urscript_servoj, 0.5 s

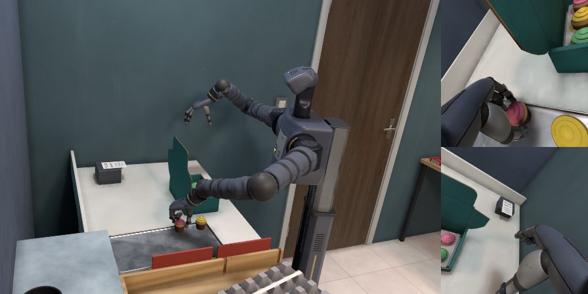R joints 70 71 -41 125 73 -94 46, 466 -308 316, 0 0 -100, 100 0 0, 96, tips 15 -12 123, 21 106 124, 4 106 125, -13 107 122, -28 104 102. L joints 87 52 -115 108 50 -35 48, 531 182 41, 0 0 -100, -87 50 0, 28, tips 15 -17 125, 15 -76 125, 6 -44 74, -10 -40 66, -21 -39 59. Torso joints 747. Base. Camera 567 1614 932, -11 -93 -36, -99 8 10
servoj([1.2297, 1.2409, -0.7227, 2.1828, 1.2825, -1.6382, 0.8049]) # right
rq_move(0) # right
set_thumb([0.015, -0.012, 0.123]) # right
set_index([0.021, 0.106, 0.124]) # right
set_middle([0.004, 0.106, 0.125]) # right
set_ring([-0.013, 0.107, 0.122]) # right
set_little([-0.028, 0.104, 0.102]) # right
servoj([1.5270, 0.9144, -2.0042, 1.8878, 0.8709, -0.6156, 0.8417]) # left
rq_move(181) # left
set_thumb([0.015, -0.017, 0.125]) # left
set_index([0.015, -0.076, 0.125]) # left
set_middle([0.006, -0.044, 0.074]) # left
set_ring([-0.010, -0.040, 0.066]) # left
set_little([-0.021, -0.039, 0.059]) # left
set_torso([0.747])
set_base([0.000, 0.000, 0.0000])

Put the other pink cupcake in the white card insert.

servoj([1.2294, 1.2420, -0.7222, 2.1838, 1.2832, -1.6378, 0.8052]) # right
servoj([1.5523, 0.9228, -2.0018, 1.9041, 0.9012, -0.6308, 0.8251]) # left
rq_move(223) # left
set_thumb([0.015, -0.021, 0.124]) # left
set_index([0.015, -0.070, 0.124]) # left
set_middle([0.006, -0.044, 0.072]) # left
set_ring([-0.010, -0.041, 0.062]) # left
set_little([-0.021, -0.039, 0.056]) # left
set_base([0.000, 0.000, -0.0006])
